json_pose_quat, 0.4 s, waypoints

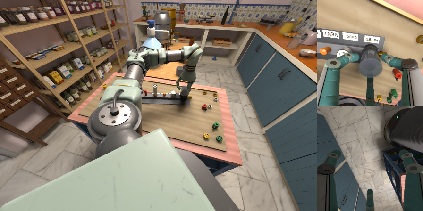R 396 -381 268, 0 0 -100, 0 100 0, 142, tips 0 -82 147, 71 41 147, -71 41 147. L 494 476 107, 0 0 -100, 99 10 0, 60, tips 0 38 146, 33 -19 146, -33 -19 146. Base. Head 61 48. Camera 63 69 571, 32 59 -74, 87 -48 0
{"right": {"position": [0.396, -0.381, 0.268], "rotation": [0.001, 0.000, -1.000, 0.000], "gripper": 0.142, "thumb": [0.000, -0.082, 0.147], "index": [0.071, 0.041, 0.147], "middle": [-0.071, 0.041, 0.147]}, "left": {"position": [0.494, 0.476, 0.107], "rotation": [0.001, 0.671, 0.742, 0.001], "gripper": 0.060, "thumb": [0.000, 0.038, 0.146], "index": [0.033, -0.019, 0.146], "middle": [-0.033, -0.019, 0.146]}, "base": [0.000, 0.000, 0.000], "head": [1.065, 0.836]}

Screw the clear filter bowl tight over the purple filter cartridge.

{"right": {"position": [0.396, -0.382, 0.267]}, "left": {"position": [0.494, 0.477, 0.107], "rotation": [0.001, 0.201, 0.980, 0.000], "middle": [-0.033, -0.018, 0.146]}}
